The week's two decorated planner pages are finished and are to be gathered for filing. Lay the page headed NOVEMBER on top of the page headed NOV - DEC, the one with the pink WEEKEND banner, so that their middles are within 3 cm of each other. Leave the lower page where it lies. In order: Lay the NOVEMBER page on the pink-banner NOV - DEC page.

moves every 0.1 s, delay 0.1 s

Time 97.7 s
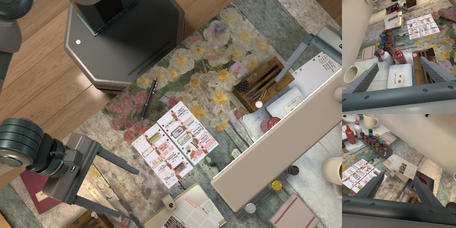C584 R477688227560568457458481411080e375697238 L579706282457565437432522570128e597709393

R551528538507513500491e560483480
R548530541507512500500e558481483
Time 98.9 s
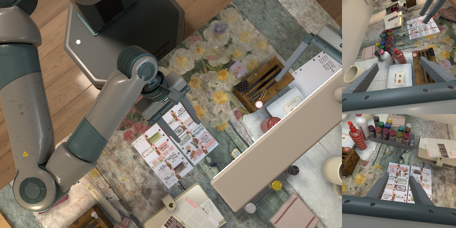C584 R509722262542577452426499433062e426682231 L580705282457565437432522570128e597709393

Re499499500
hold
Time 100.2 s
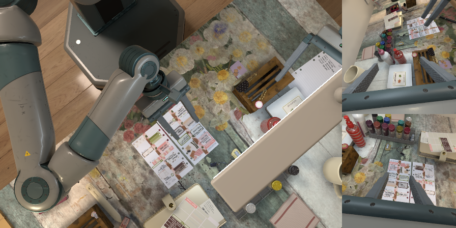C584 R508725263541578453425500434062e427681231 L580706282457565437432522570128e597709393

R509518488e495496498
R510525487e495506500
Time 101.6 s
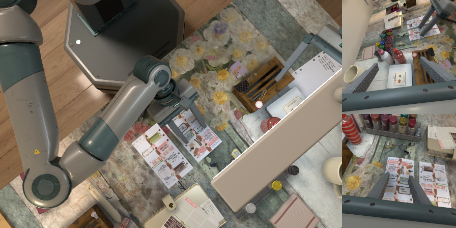C584 R515737260541577451424500435058e429686232 L580706282457565437432522570128e597709393

hold
R500503502501500501503
hold
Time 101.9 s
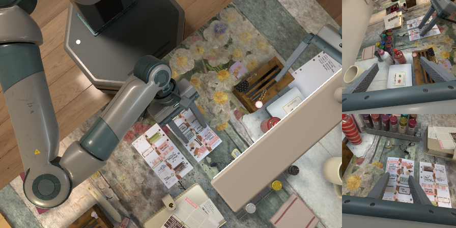C584 R515737260541577451424500435060e429686232 L580705282457565437432522570128e597709393

hold
R499503501501499500497
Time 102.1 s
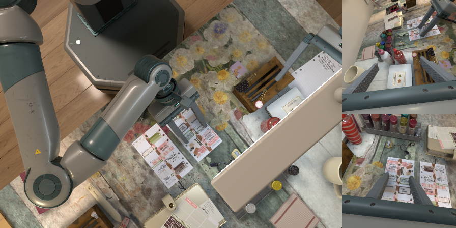C584 R515737261541577451424500435061e430685232 L580705282457565437431522570128e597709393

hold
hold
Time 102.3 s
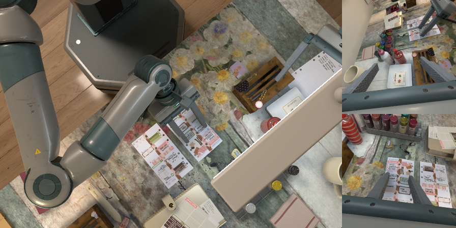C584 R515737261542577452424500435058e429686232 L580705282457565437431522570128e597709393

hold
R499498501
R499493501
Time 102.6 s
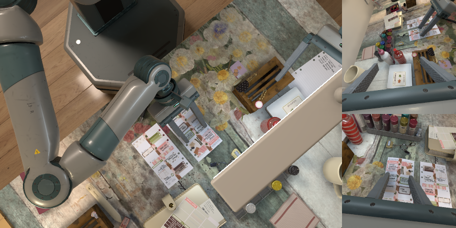C584 R515737261542577452424500435058e429685232 L580705282457565437431522570128e597709393

R499490500500500500503
R500488500500500500540
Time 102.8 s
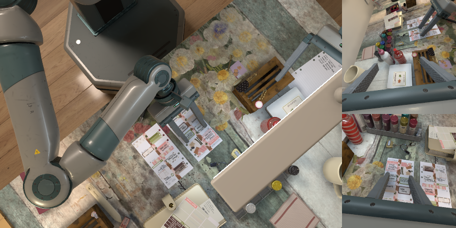C584 R515737261541577452424500435061e429685232 L580706282457565437431522570128e597709393

R499493500500500500540
R500499499500500500514
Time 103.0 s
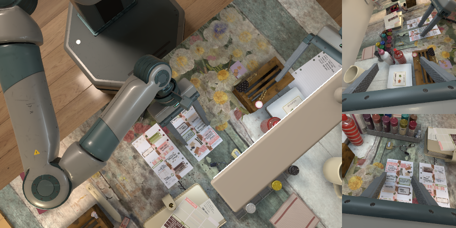C584 R515735261541577452424500435101e429684232 L580705282457565437432522570128e597709393

R500507499
R499511500e498505500
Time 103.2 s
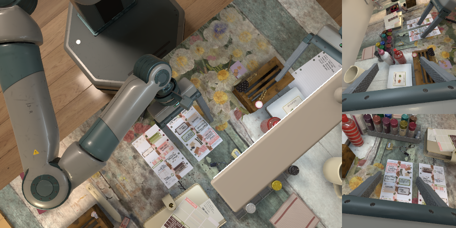C584 R515735260541577452424500435105e429684232 L580705282457565437432522570128e597709393

R499511500
hold
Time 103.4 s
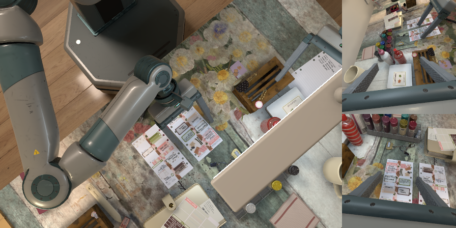C584 R515737260541577452424500435105e429685232 L580706282457565437432522570128e597709393

hold
R499502500
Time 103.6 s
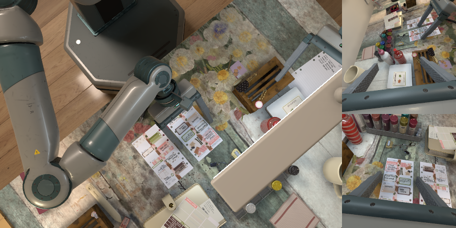C584 R515738260542577452424500435105e429685232 L580705282457565437432522570128e597709393

R499502500500500500474
hold
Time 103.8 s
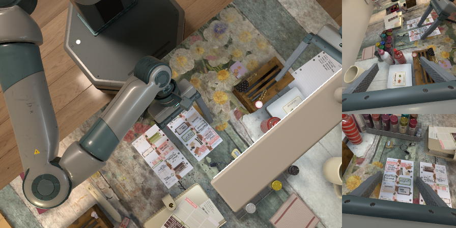C584 R515738260542577452424500435105e429685232 L580705282457565437431522570128e597709393

hold
hold
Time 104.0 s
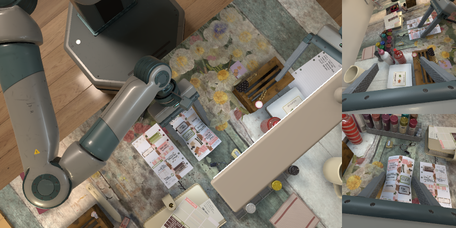C584 R515738260542577451424500435079e429685232 L580705282457565437431522570128e597709393

hold
R500496500
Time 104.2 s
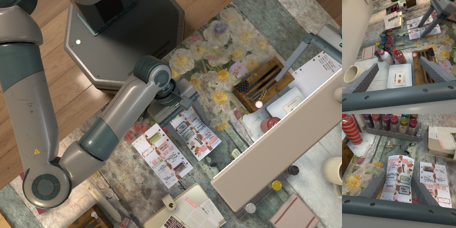C584 R515738260542577452424500435079e429685232 L580705282457565437431522570128e597709393

R500488500
R500476500
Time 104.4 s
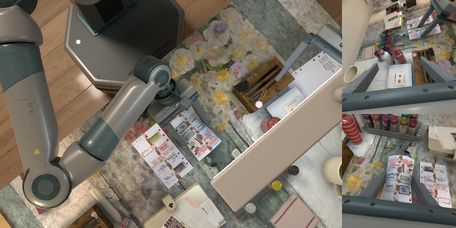C584 R515737260542577452424500435079e429685232 L580706282457565437431522570128e597710393

R499465500
R496462498
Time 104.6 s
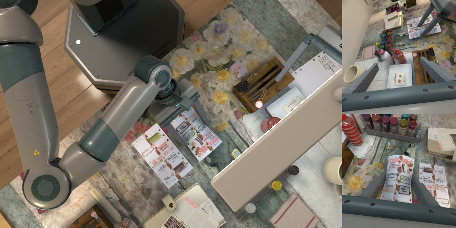C584 R515734260542577452424500435079e430682231 L580706282457565437432522570128e597709393

R493465496e492475495
R493476496
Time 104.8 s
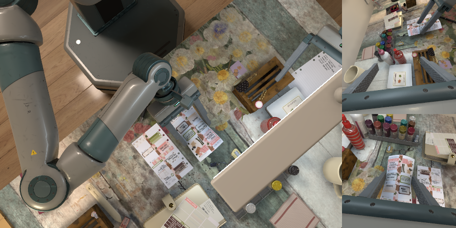C584 R515727260542577452424500435079e429678231 L580705282457565437432522570128e597709393

hold
hold
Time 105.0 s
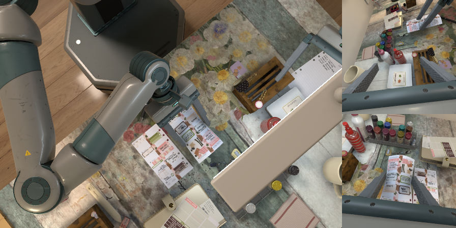C584 R514724259542577452424500435079e428675230 L580705282457565437432522570128e597709393

hold
hold
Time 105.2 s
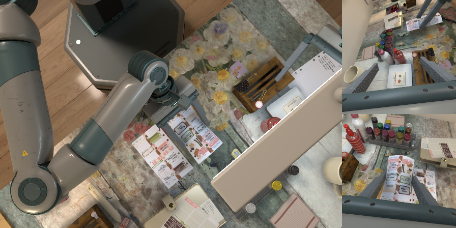C584 R514723259542577452424500435079e428675230 L580706282457565437431522570128e597709393

R491498493
R482498485500501500500
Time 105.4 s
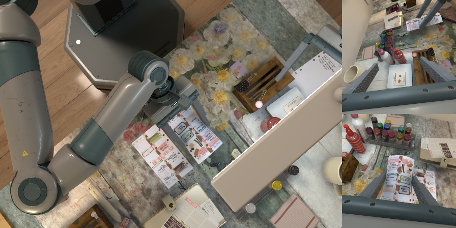C584 R513723259542577452424500435079e427675230 L580706282457565437431522570128e597709393

R470498475
R463500469501502500500
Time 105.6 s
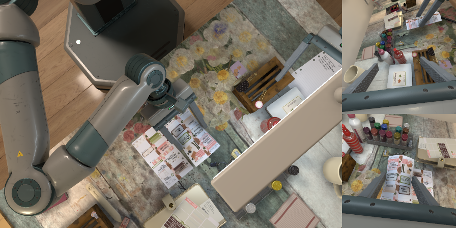C584 R510723255541577451424500435079e421675229 L580706282457565437431522570128e597709393

R459506466e435501497
R460513466500502500500e435503499
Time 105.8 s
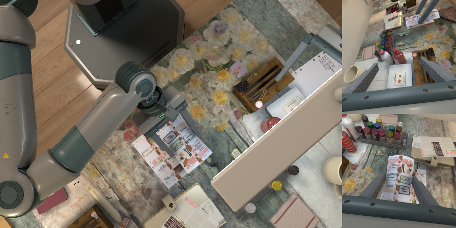C584 R503723250541577452423500436079e411675229 L580705282457565437432522570128e597709393

R467521472
R475527480
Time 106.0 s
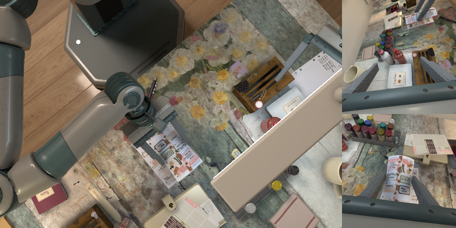C584 R497726245540577451423500437079e401676229 L579705282457565437432522570128e597709393

R485528488
R492525494
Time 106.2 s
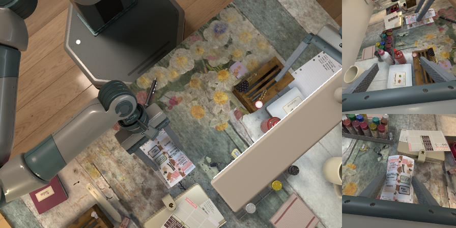C584 R494731242540577451423500437079e396678229 L580705282457565437431522570128e597709393

R496520498
R498514500
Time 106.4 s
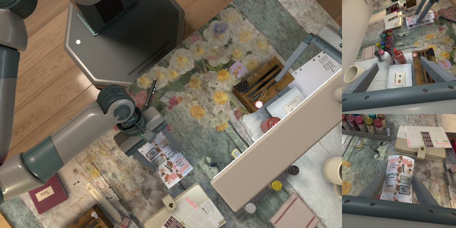C584 R494735241540577451422500437079e395681230 L580705282457565437432522570128e597709393

R499508501
hold
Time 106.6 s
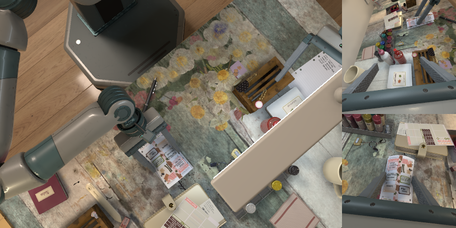C584 R493737241540577451422500437079e395682230 L580705282457565437432522570128e597709393

hold
hold
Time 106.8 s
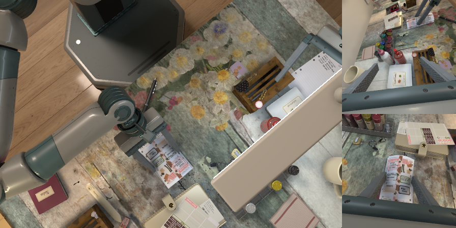C584 R493737241540577451422500437079e395682230 L579705282457565437432522570128e597709393

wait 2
R499499500500500500526
hold
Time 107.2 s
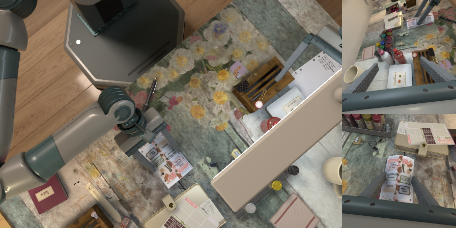C584 R493737241540577451422500437084e395682230 L579705282457565437432522570128e597709393

hold
hold
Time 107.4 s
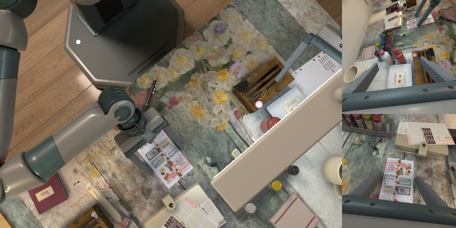C584 R493737241540577451422500437105e394682230 L580705282457565437432522570128e597709393

R500495501500500500508
R500487501
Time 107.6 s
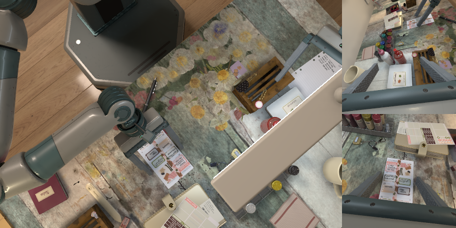C584 R493737241540577451422500437113e394682230 L580705282457565437432522570128e597709393

R499475502500500500514
R497463504e502476497
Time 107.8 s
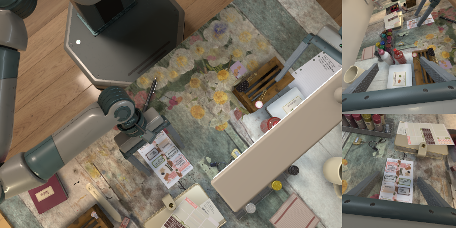C584 R493736241540577451422500437113e395682230 L580705282457565437432522570128e597709393

R495455506
R493451508
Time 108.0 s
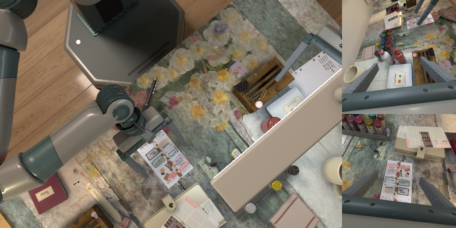C584 R493729242540577451422500437127e395676229 L580705282457565437432522570128e597709393

R492453509
R492459509
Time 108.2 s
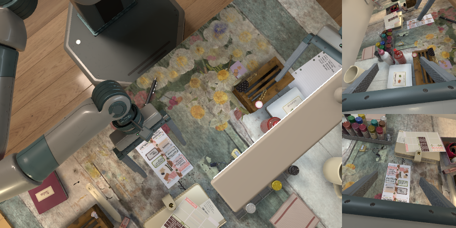C584 R492721243540577451422500437127e395671229 L580705282457565437432522570128e597709393

R493470507
R496482505
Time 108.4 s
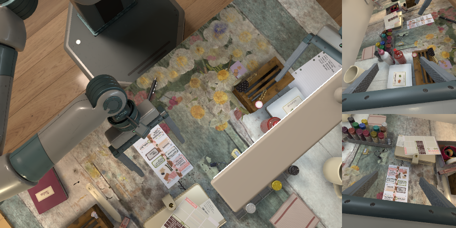C584 R491716244540577451422500437127e395670229 L580705282457565437432522570128e597709393

hold
hold
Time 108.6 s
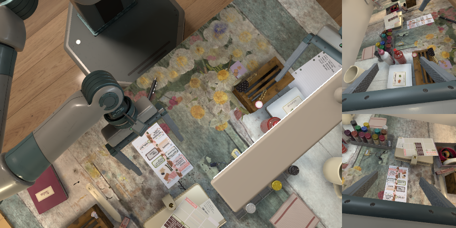C584 R490712245540577451422500437127e395667229 L580705282457565437432522570128e597709393

hold
hold
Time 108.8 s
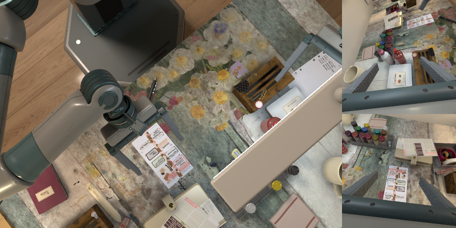C584 R490712245540577451422500437127e395667229 L580706282457565437432522570128e597709393

hold
hold
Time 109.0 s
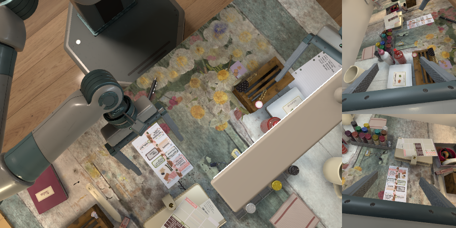C584 R490712245540577451422500437127e395667229 L580705282457565437432522570128e597709393

hold
hold
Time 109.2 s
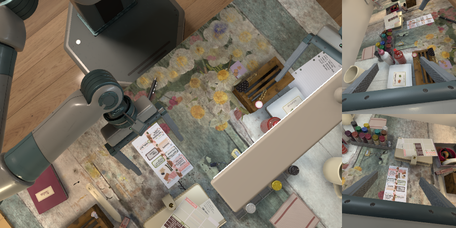C584 R490712245540577451422500437127e395667229 L580705282457565437432522570128e597709393

hold
hold
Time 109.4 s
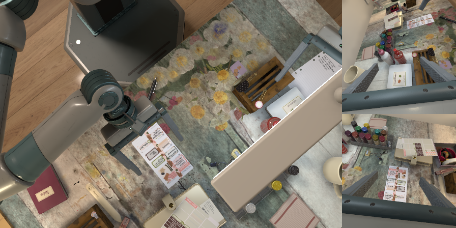C584 R490712245540577451422500437127e395667229 L580705282457565437432522570128e597709393

done
